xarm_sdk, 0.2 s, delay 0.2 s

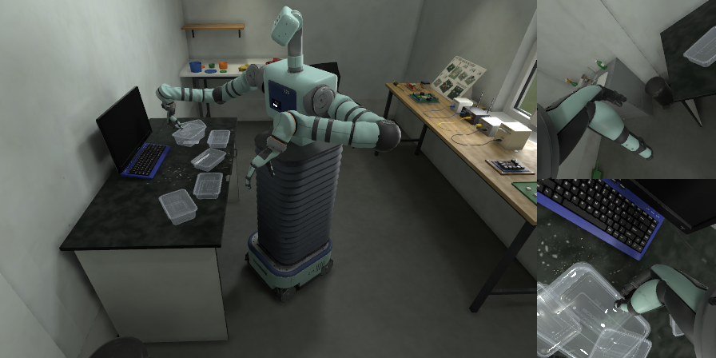R 365 -542 143, -42 60 -68, 37 -57 -73, 3, tips 13 30 105, 17 45 106, 3 46 105. L 420 300 303, 0 0 -100, -100 0 0, 81, tips 13 10 103, 18 -89 104, 3 -90 105. Base. Camera 890 975 881, -49 -66 -57, -80 60 0
right.set_servo_cartesian([364.5, -541.7, 143.4, -133.0, 1.0, 34.0])
right.set_gripper_position(33)
right.move_thumb(12.6, 29.7, 104.8)
right.move_index(17.3, 44.9, 106.0)
right.move_middle(3.2, 46.0, 105.1)
left.set_servo_cartesian([419.6, 300.2, 302.6, 179.8, -0.2, -90.2])
left.set_gripper_position(850)
left.move_thumb(12.7, 10.3, 103.3)
left.move_index(17.8, -89.0, 104.3)
left.move_middle(3.4, -89.5, 105.2)
base.move(0.0, 0.0, 0.0)

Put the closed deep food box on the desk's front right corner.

right.set_servo_cartesian([316.8, -567.7, 157.6, -132.3, 0.8, 50.2])
right.set_gripper_position(0)
right.move_thumb(14.3, 45.6, 99.1)
right.move_index(16.7, 34.8, 102.0)
right.move_middle(3.4, 42.2, 103.2)
left.set_servo_cartesian([419.4, 299.9, 302.8, 179.9, -0.2, -90.2])
left.move_thumb(12.7, 10.2, 103.3)
left.move_middle(3.4, -89.5, 105.3)
base.move(0.0, -0.1, 0.0)
